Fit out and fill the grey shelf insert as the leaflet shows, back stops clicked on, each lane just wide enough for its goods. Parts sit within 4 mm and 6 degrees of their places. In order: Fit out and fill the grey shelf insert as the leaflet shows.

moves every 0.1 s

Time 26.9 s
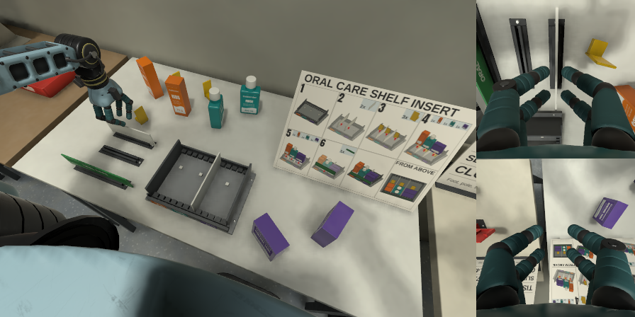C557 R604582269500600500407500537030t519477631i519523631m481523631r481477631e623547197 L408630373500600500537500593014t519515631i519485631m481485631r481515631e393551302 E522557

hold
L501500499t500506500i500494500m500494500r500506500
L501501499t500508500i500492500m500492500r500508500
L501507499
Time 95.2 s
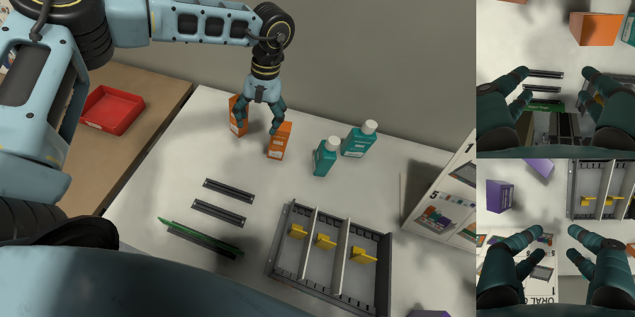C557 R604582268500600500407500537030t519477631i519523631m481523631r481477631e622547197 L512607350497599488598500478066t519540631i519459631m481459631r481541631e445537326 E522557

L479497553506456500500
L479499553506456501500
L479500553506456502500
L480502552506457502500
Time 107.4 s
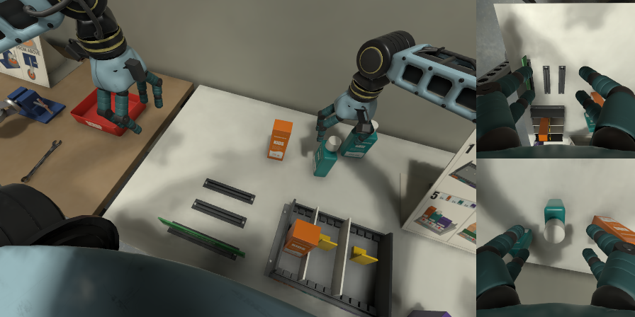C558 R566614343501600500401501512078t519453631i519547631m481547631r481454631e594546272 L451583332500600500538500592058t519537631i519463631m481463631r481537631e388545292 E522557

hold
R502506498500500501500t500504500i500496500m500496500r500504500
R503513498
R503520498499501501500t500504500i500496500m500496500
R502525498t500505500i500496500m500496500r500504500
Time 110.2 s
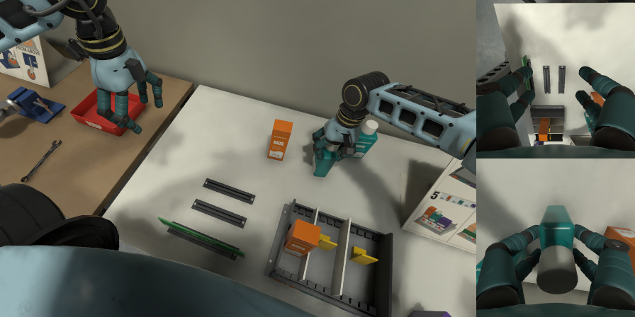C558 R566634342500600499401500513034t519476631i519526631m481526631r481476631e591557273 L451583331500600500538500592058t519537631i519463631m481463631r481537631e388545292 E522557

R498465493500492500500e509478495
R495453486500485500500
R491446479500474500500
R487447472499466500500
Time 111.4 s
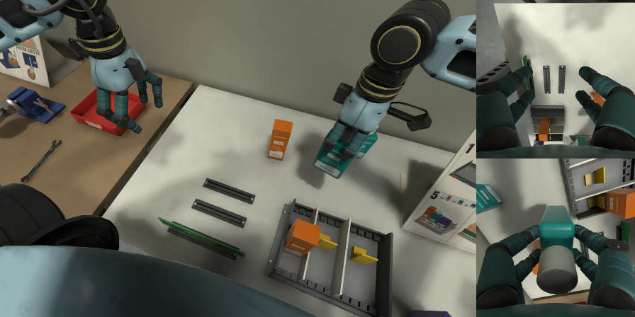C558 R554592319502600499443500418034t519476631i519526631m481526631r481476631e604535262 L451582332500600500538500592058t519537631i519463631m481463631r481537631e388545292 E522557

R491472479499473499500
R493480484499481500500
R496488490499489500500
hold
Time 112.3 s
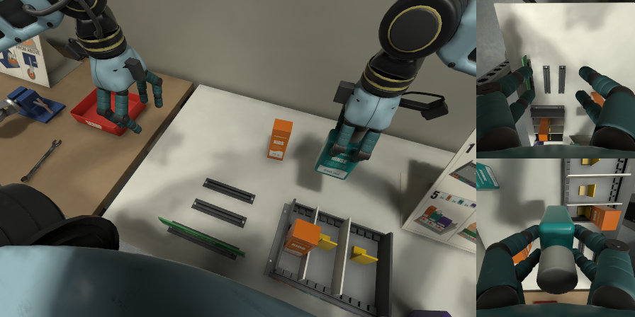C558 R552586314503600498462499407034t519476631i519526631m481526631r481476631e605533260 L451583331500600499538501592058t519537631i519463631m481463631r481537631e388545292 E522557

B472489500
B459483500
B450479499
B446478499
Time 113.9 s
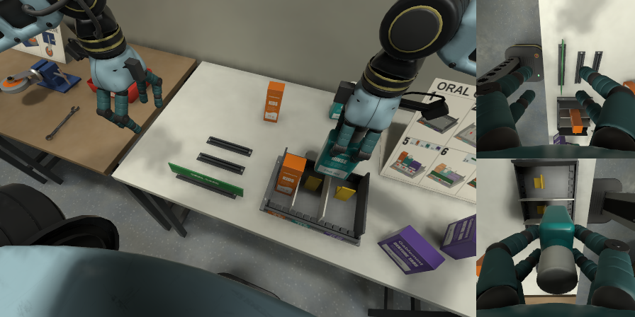C557 R552585314503600498462500407034t519476631i519526631m481526631r481476631e605533261 L451582332500600500538500592058t519537631i519463631m481463631r481537631e388545293 E522557

hold
R499506502500499500500
R498511502
R498515501
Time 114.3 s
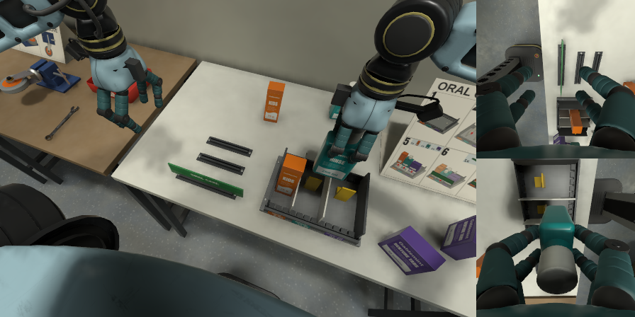C558 R551588314503600498463499407034t519476631i519526631m481526631r481476631e604533261 L451582332500600500538500592058t519537631i519463631m481463631r481537631e388545292 E522557

R499515500
R500511499
hold
hold
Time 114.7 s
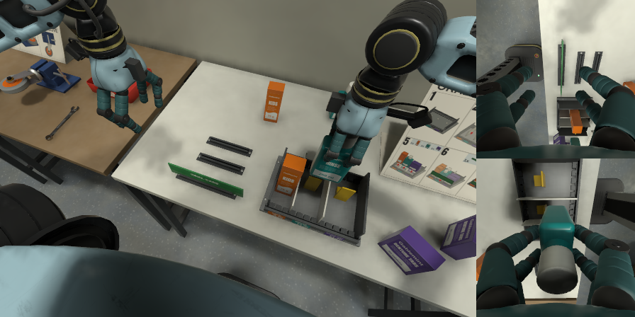C558 R551591315503600498463499407034t519476631i519526631m481526631r481476631e604535262 L451582332500600500538500592058t519537631i519463631m481463631r481537631e388545292 E522557

hold
hold
R501506499501499501500
R502514501501499502500
R502526501501499502500
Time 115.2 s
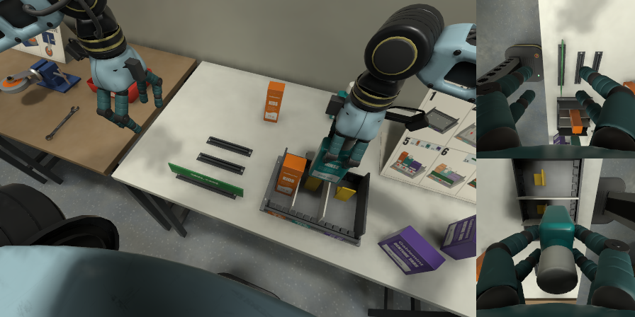C558 R551594315502600499464500407034t519476631i519526631m481526631r481476631e605537262 L451582332500600500538500592058t519537631i519463631m481463631r481537631e388545292 E522557

R502533501
R502538501501500501500e501514502
R502540500
R501541500
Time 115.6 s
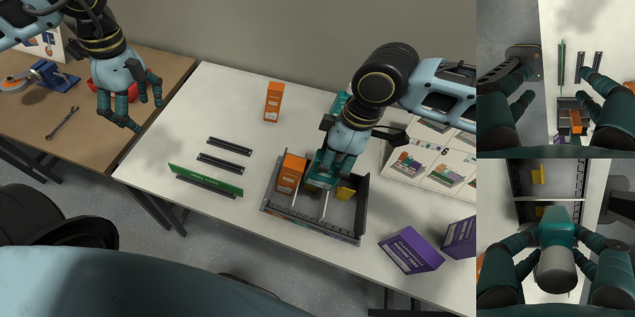C558 R552605316501600499464500407034t519476631i519526631m481526631r481476631e605541262 L451582332500600500538500592058t519537631i519463631m481463631r481537631e388545292 E522557

R501541500
R501540501
R502539501
R502535500
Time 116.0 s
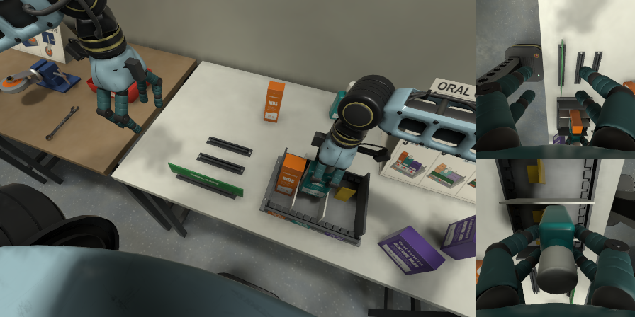C558 R552620317501600499464500407034t519476631i519526631m481526631r481476631e604548264 L451582332500600500538500592058t519537631i519463631m481463631r481537631e388545292 E522557

R502531500
R501524500t500515496
R501520499
R500516498
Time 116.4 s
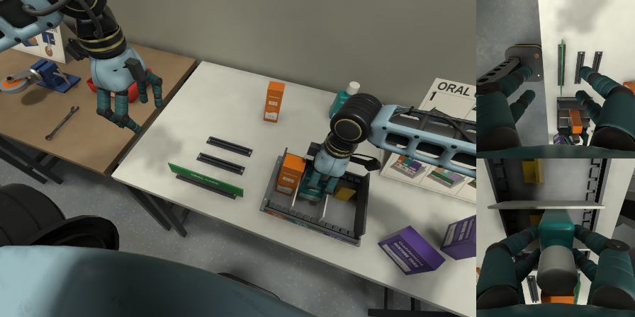C558 R552629317501600499464500407034t519476631i519526631m481526631r481476631e603552265 L451582332500600500538500592058t519537631i519463631m481463631r481537631e388545292 E522557

R500513498e497505502
R500508498e498501502
hold
hold
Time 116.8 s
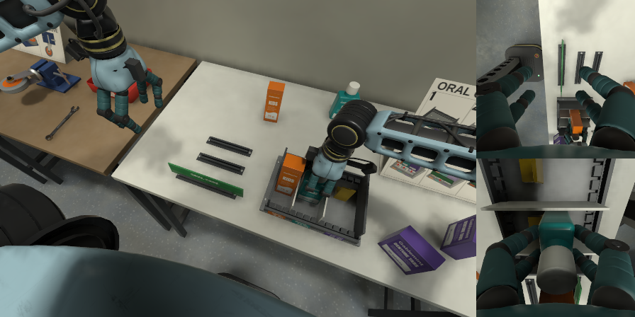C557 R552631317501600500464500407034t519476631i519526631m481526631r481476631e603553265 L451582332500600500538500592058t519537631i519463631m481463631r481537631e388544292 E522557

R501500499
hold
hold
Rt500489500i500508500m500508500r500492500
Rt500487501i500509501m500509501r500491501
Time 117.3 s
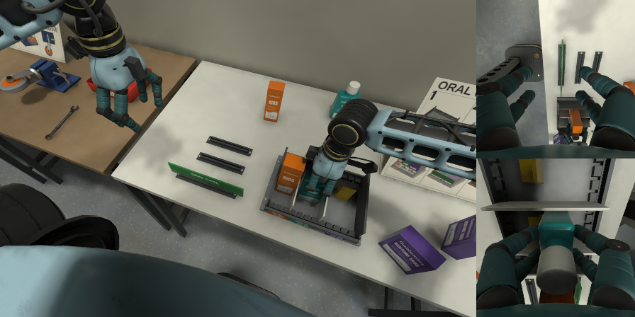C557 R552631317501600500464500407039t519473631i519528631m481528631r481474631e603553265 L451582332500600500538500592058t519537631i519463631m481463631r481537631e388544293 E522557

Rt500486501i500509501m500509501r500491501
R501501499t500488500i500509501m500509501r500491501
Rt500496499i500506499m500506499r500493499
Rt500500499i500502499m500503499r500496499
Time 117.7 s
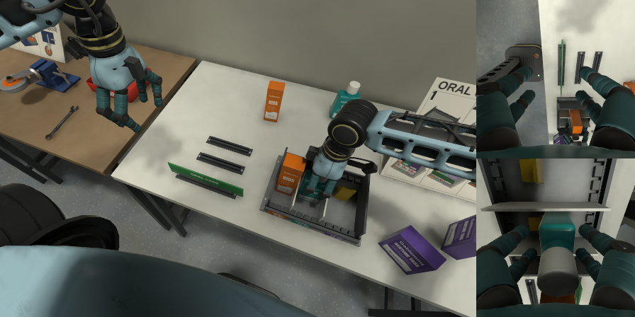C558 R552631317501600499464500407061t519460631i519537632m481537632r481465632e603553265 L451582332500600500538500592058t519537631i519463631m481463631r481537631e388544292 E522557

Rt500503500m500500499
hold
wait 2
R500491498t500496500i500504500m500504500r500496500
R501480498
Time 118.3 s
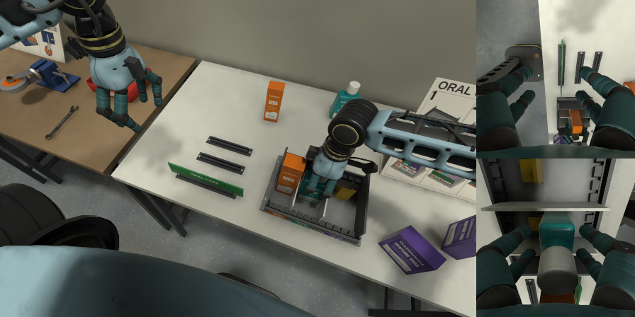C558 R552630317501600500464500407061t519461631i519538631m481538631r481462631e603553265 L451582332500600500538500592058t519537631i519463631m481463631r481537631e388544292 E522557

R506464495500502500500t500497500
R512452490500504500500
R524449480500508500500
R537453470500513500500e531478462
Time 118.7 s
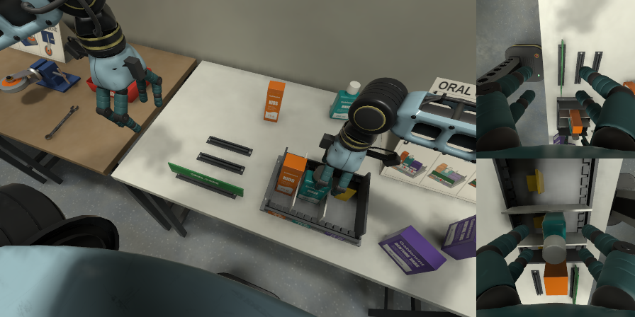C558 R557616314501600500459501409066t519459631i519541631m481541631r481460631e608547261 L451582332500600500538500592058t519537631i519463631m481463631r481537631e388544292 E522557

R548465461500517500500e536484450
R555478456499519500500e535489443
R558493453499520501500e532498437
R559503452499521501500
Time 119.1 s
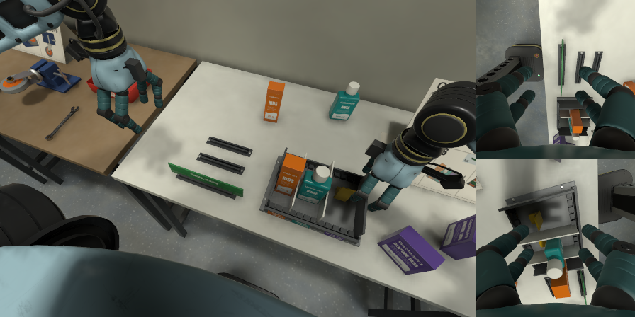C557 R574610301500600501441501419066t519459631i519541631m481541631r481460631e619543243 L451582332500600500538500592058t519537631i519463631m481463631r481537631e388545293 E522557

R558511452499521501500
R558515453499521500500
R557519453499521500500
R555521454499520500500
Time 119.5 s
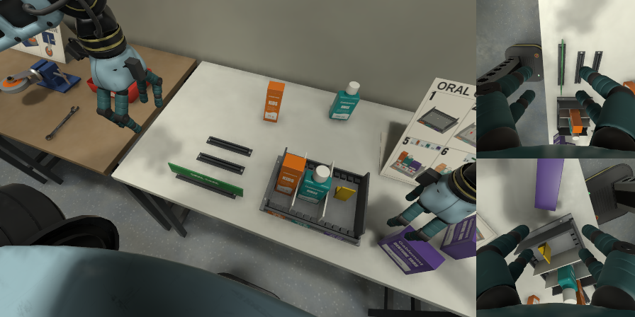C557 R592614286499600501424500435066t519459631i519541631m481541631r481460631e625547221 L451582332500600500538500592058t519537631i519463631m481463631r481537631e388545293 E522557

R548526460500517500500
R538529468500514499500
R524529479
R512525489
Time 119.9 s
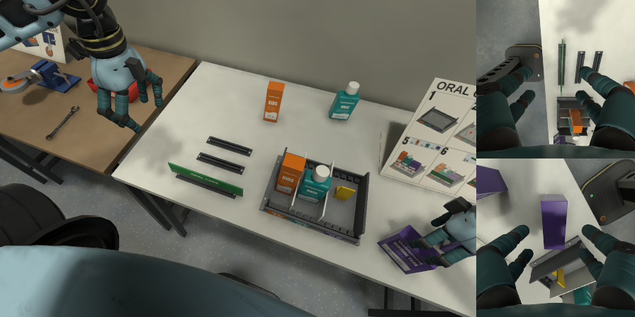C557 R604623277499600501415500447066t519459631i519541631m481541631r481460631e625551206 L451582332500600500538500592058t519537631i519463631m481463631r481537631e387544293 E522557

R504516495
R501508498
hold
hold
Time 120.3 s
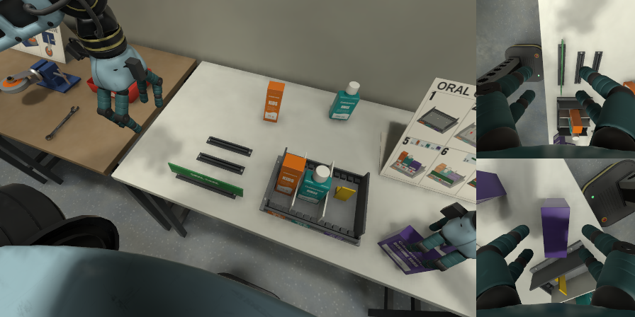C557 R604626276500600500415500447066t519459631i519541631m481541631r481460631e625551205 L451582332500600500538500592058t519537631i519463631m481463631r481537631e388544293 E522557

hold
R500505500t500505500i500495500m500495500r500505500
R499512500
R499519500t500505500i500495500m500495500r500505500
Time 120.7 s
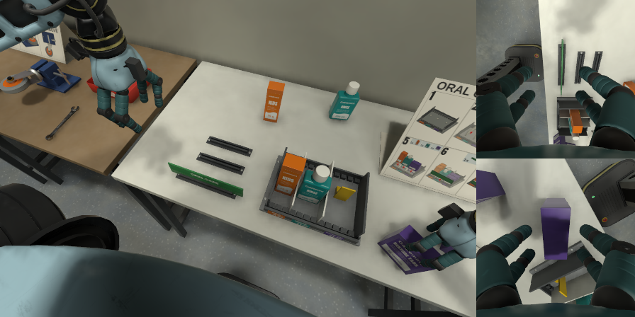C557 R604628277500600501415500447058t519463631i519537631m481537631r481463631e625552206 L451582332500600500538500592058t519537631i519463631m481463631r481537631e388544293 E522557

R500522499t500505500i500495500m500495500r500505500
R500521499500501500500t500505500i500495500m500495500r500505500
R500517499t500505500i500495500m500495500r500505500
R499511499t500505500i500495500m500495500r500505500
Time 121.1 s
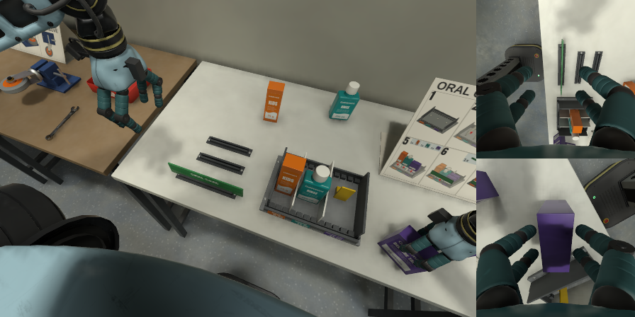C557 R604635277500600500415500448048t519469631i519532631m481532631r481468631e625553208 L451582332500600500538500592058t519537631i519463631m481463631r481537631e388544293 E522557

R499505499500500500500t500505500i500495500m500495500r500505500
Rt500505500i500495500m500495500r500505500
R500500499t500505500i500495500m500495500r500505500
Rt500505500i500495500m500495500r500505500
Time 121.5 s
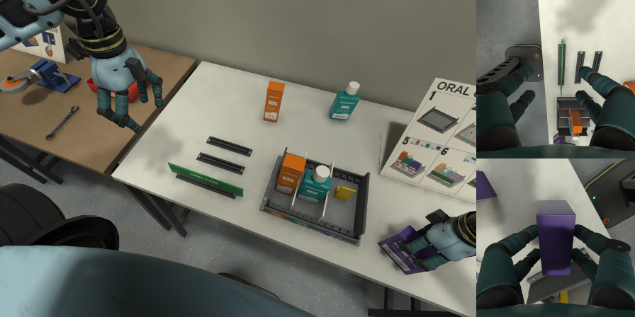C557 R604636277500600500415500448038t519474631i519528631m481527631r481473631e625553208 L451582332500600500538500592058t519537631i519463631m481463631r481537631e388544293 E522557

Rt500501500i500499500m500495500r500505500
Rt500503499i500496499m500496499r500504499
Rt500508497i500488497m500489497r500511497
Rt500513496i500481495m500482495r500518495
Ri500481494m500481494r500518494
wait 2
R500490499
R499479500i500482495
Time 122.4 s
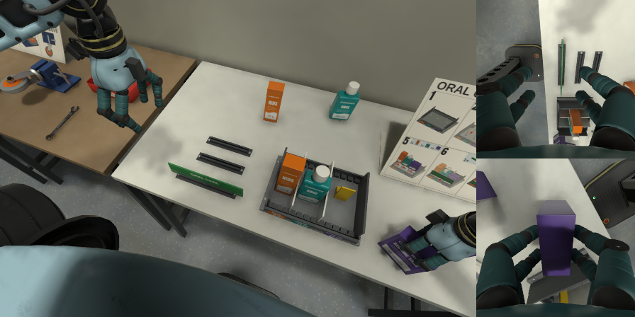C557 R604636277500600500415500448034t519476631i519526631m481526631r481475631e625553208 L451582332500600500538500592058t519537631i519463631m481463631r481537631e388544293 E522557

R496462503500498500500
R490450508500495500500e500488502 Le500500501
R478446519500488500500
R467450530500481500500
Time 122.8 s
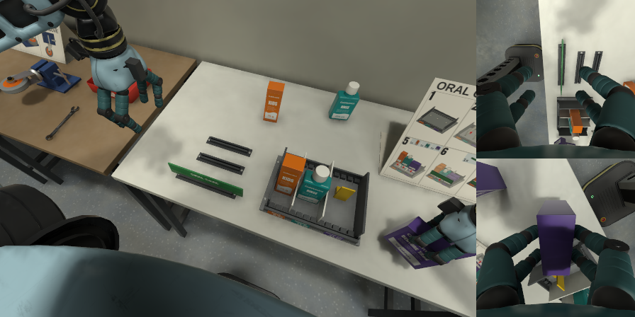C557 R602622279500600500417500444034t519476631i519526631m481526631r481475631e625550208 L451582332500600500538500592058t519537631i519463631m481463631r481537631e387545293 E522557

R457456539500475500500
R452461543500472501500
R449463545500471501500e490480564
R449465545500471501500
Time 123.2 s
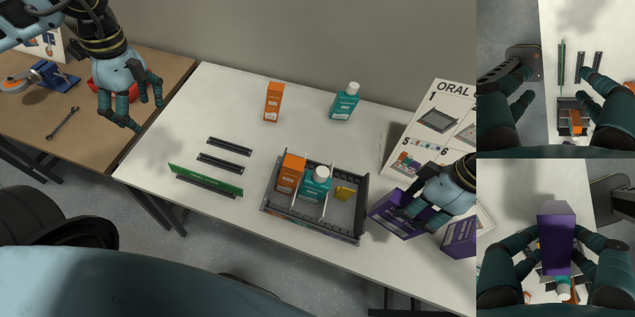C557 R588609292500600500437500422034t519476631i519526631m481526631r481475631e624545225 L451583332500600500538500592058t519537631i519463631m481463631r481537631e388545293 E522557

R452470542500473501500
R458478536500476501500
R471492525500483501500
R484504513501490501500
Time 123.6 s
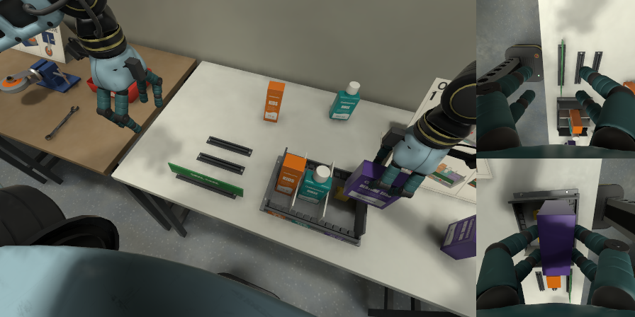C558 R574601305499600499461499408034t519476631i519526631m481526631r481475631e619541243 L451582332500600500538500592058t519537631i519463631m481463631r481537631e388545293 E522557

R494508504
hold
hold
hold
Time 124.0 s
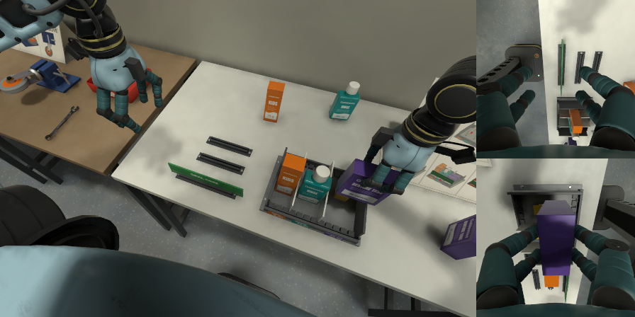C557 R572603306499600499464499407034t519476631i519526631m481526631r481475631e618541245 L451582332500600500538500592058t519537631i519463631m481463631r481537631e387545293 E522557

R500500499
hold
R501504500
R502512501
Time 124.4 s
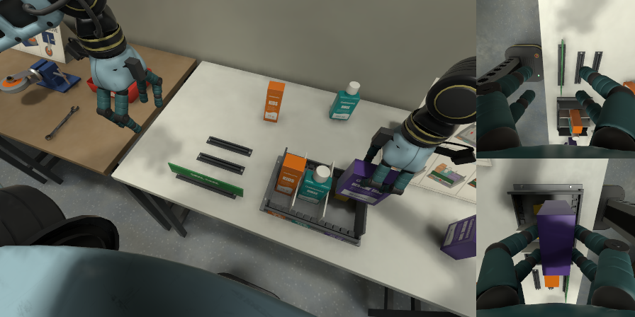C558 R572603307499600500464499407034t519476631i519526631m481526631r481475631e618542245 L451582332500600500538500592058t519537631i519463631m481463631r481537631e388545293 E522557

R503523502
R502533502e498510506
R502540503
R502543503
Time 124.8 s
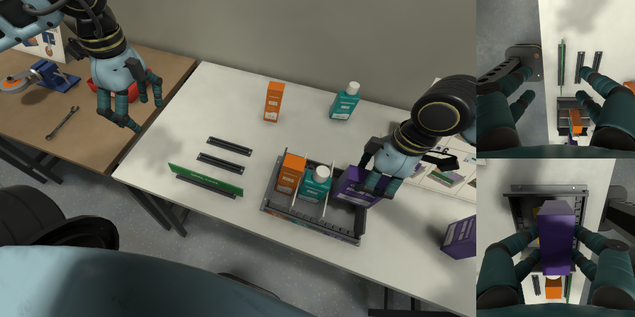C558 R573613308499600499464499407034t519476631i519526631m481526631r481475631e617545246 L451582332500600500538500592058t519537631i519463631m481463631r481537631e388545293 E522557

R502542502
R502538501
R501532501
R501526500
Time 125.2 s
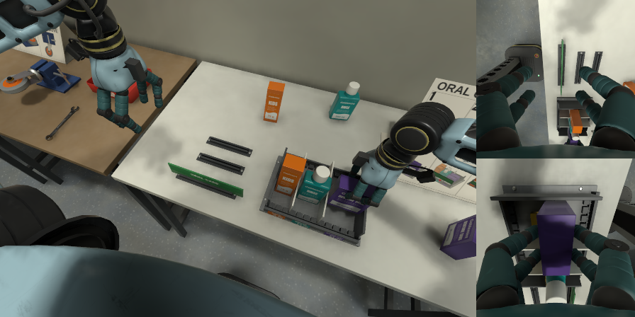C558 R573626309499600499464499407034t519476631i519526631m481526631r481475631e616550248 L451582332500600500538500592058t519537631i519463631m481463631r481537631e388545292 E522557

R500522499
R500518499
R500513499
R500507499
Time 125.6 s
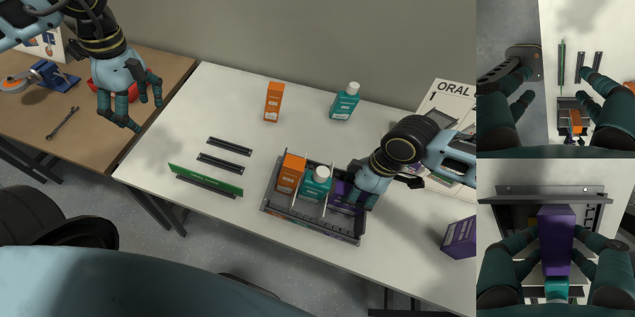C558 R574633309499600499464499407034t519476631i519526631m481526631r481475631e616553249 L451582332500600500538500592058t519537631i519463631m481463631r481537631e388545293 E522557

hold
hold
Rt500493500i500505500m500506500r500494500
Rt500490501i500507501m500507501r500493501
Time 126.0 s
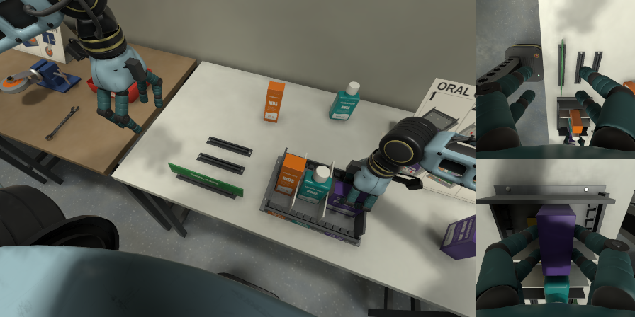C558 R573633309499600500464499407035t519475631i519526631m481526631r481475631e616554250 L451582332500600500538500592058t519537631i519463631m481463631r481537631e388545293 E522557

Rt500488501i500507501m500507501r500493501
Rt500489501i500507501m500507501r500493501
Rt500495500i500506500m500506500r500494500
Rt500499499
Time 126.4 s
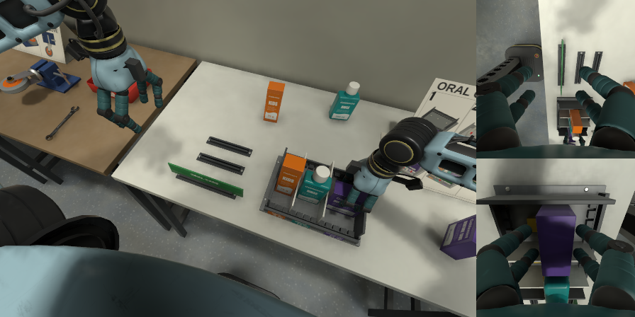C558 R573633309499600500464499407056t519462632i519534632m481534632r481467632e616554249 L451582332500600500538500592058t519537631i519463631m481463631r481537631e388545293 E522557

Rr500496499
Rt500501500
hold
hold
E491500
